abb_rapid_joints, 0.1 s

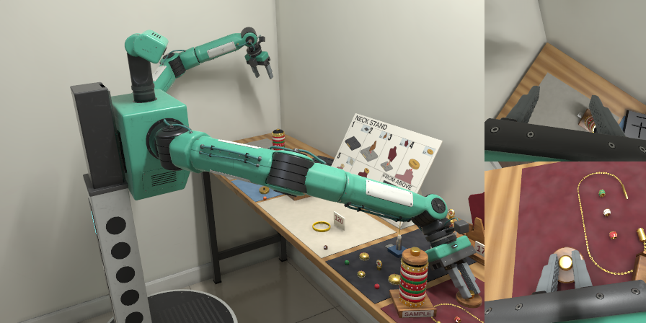R joints 93 66 -123 53 -116 60 91, 578 -874 27, 2 -67 -74, -100 -5 1, 20. L joints 117 51 -100 76 -94 88 46, 725 444 352, 39 16 -91, 39 -92 0, 75. Torso joints 563. Base. Camera -236 -1471 732, 36 86 -36, 91 -42 -7
T_ROB_R: MoveAbsJ [93.4,66.1,-123.3,52.6,-116.0,60.0,90.8], vmax, fine, tool0;
T_ROB_R: g_MoveTo 20.1;
T_ROB_L: MoveAbsJ [117.4,50.8,-100.0,76.1,-94.3,87.9,46.2], vmax, fine, tool0;
T_ROB_L: g_MoveTo 75.4;
Set_torso [562.7];
Set_base [0.0,0.0,0.0];

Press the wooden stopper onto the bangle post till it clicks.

T_ROB_R: MoveAbsJ [93.4,66.1,-123.3,52.4,-116.0,59.9,90.7], vmax, fine, tool0;
T_ROB_R: g_MoveTo 12.1;
Set_base [0.1,0.1,0.0];
